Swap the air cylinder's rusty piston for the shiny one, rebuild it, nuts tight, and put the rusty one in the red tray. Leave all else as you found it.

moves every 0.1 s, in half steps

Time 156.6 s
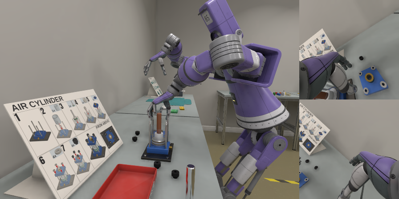C509 R509507528500600500400500503096t515488623i521606624m504606625r487607622e554484596 L513560467500600500600500496055t515486625i524416626m506416625r490460566e564488398

L493444413499480498500t500497500i500511500m500512500
L492442412499480498500t500498500i500505500m500505500
L490444413500480500500t500498500i500505500m500504500
L490448416498480501500t500501500i500502500m500501500
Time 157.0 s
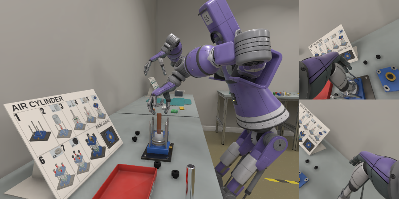C509 R509507528500600500400500503096t515488623i521606624m504606625r487607622e554484596 L512547447500600501599500512040t515481625i524425626m506426625r490460566e579487388

L492458422497480500500t500492499i499507499m500506499r500500499e547494478
L495496449499484498500t500498500i500501500m500501500r500500501
L497536479500490500500r500500501
L499548496
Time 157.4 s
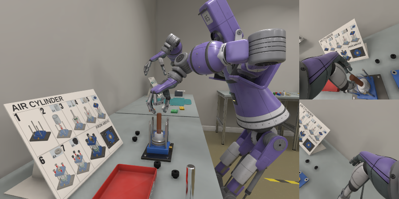C509 R509507527500600500400500503096t515488623i521606624m504606625r487607622e554484596 L511546436500600500597500523034t515478624i524429626m506429625r490460566e585488385

L500536500
L500518500r500500499
hold
hold
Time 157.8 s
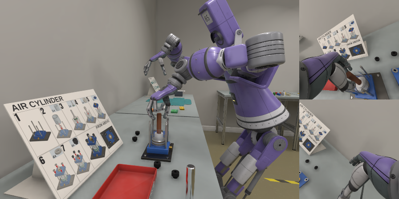C509 R509507528500600500400500503096t515488623i521606624m504606625r487607622e554484596 L510551436500600500597500523035t515478625i524428626m506428625r490460566e584489385

hold
Lt500494500i500507500m500506500
Lt500488500i500513500m500511500
Lt500488500i500513500m500512500
Lt500495500m500506500
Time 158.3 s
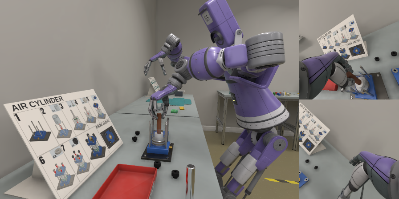C509 R509507528500600500400500503096t515488623i521606624m504606625r487607622e554484595 L511551436500600500597500523015t515469625i524440626m506439626r490460566e584489385

Lt500499499i500503499m500503499
Lt501491497i499505498m500503498r500500499
Lt502482494i498509497m499506497r500500497
Lt502477492i497511496m499508496
Lr500500497
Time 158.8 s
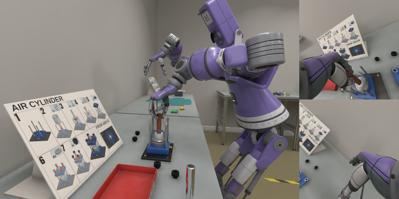C509 R509507528500600500400500503096t515488623i521606624m504606625r487607622e554484595 L511551436500600500597500523012t515467624i524441626m506441625r490460563e584489385

Li498512495m500509496r500500497
Li498513495
Lr500500497
hold
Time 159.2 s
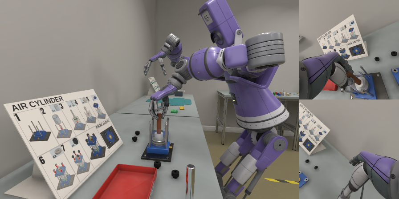C509 R509507527500600500400500503096t515488623i521606624m504606625r487607622e554484595 L511551436500600500597500523011t515467624i524441625m506441625r490460559e584489385

L500490500r500499497
L500478500
L498454501
L501432502r500499499
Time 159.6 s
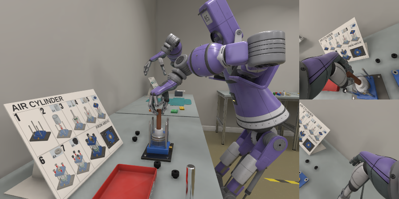C509 R509507527500600500400500503096t515488623i521606624m504606625r487607622e554484596 L510544436500600500597500523011t515467624i524441626m506441625r490459557e585488385

L501416502
L500410500e504468505
L500408500
L500410500
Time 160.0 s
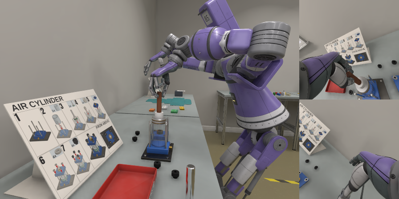C509 R509507527500600500400500503096t515488623i521606624m504606625r487607622e554484596 L511525436500600500597500523011t515467624i524441626m506441625r490458556e586483385

L482428489
L451460471
L425486457
L415506449
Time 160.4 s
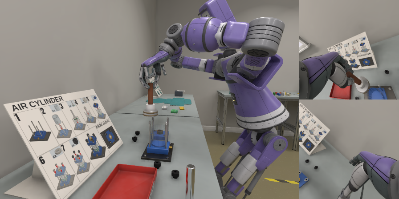C509 R509507528500600500400500503096t515488623i521606624m504606625r487607622e554484596 L501518430500600500597500523011t515467624i524441626m506441625r490458556e583480387

L414518448e468496518
L415526449e465496520
L421538452e460508522
L429558456e463518519
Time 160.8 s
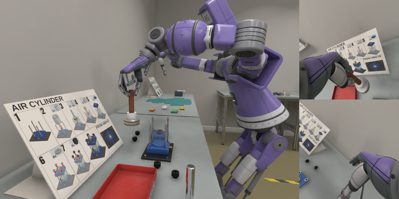C509 R509507527500600500400500503096t515488623i521606624m504606625r487607622e554484595 L483524419501600500597499523011t515467624i524441626m506441625r490458556e574480392

L444576464e471522515
L460588476e474526512
L476600484
L485600492
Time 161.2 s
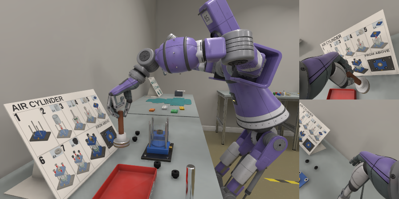C509 R509507527500600500400500503096t515488623i521606624m504606625r487607622e554484595 L473546413501600500597499523011t515467624i524441626m506441625r490458556e568486395

L495588497
L500572500
L501544502
L501524502
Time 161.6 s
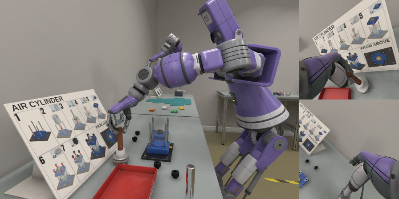C509 R509507527500600500400500503096t515488623i521606624m504606625r487607622e554484595 L472560413500600500597500523011t514467624i524441626m506441625r490458556e566492396

L500510500
hold
Lt504479493m500508497r500499499
hold
